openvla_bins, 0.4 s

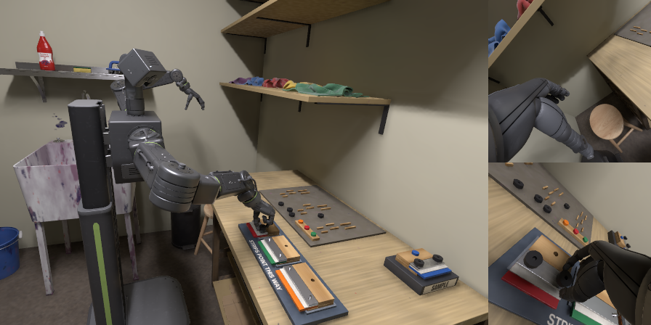R 68 227 929, -5 95 31, 97 -3 24, 16, tips 6 19 105, 19 57 106, 6 37 59, -8 34 53, -18 33 47. L -287 -314 1506, -6 95 31, -92 7 -39, 81, tips 13 10 103, 18 -89 104, 3 -90 105, -11 -90 102, -24 -88 86. Base. Camera 559, 6 -95 -31

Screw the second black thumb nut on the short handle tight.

128 128 128 128 128 128 1 133 140 127 125 116 126 128 128 128 128 128 128 128 128 128 128 128 128 128 128 128 255 128 128 128 128 128 128 128 128 128 128 128 128 128 128 128 128 128 128
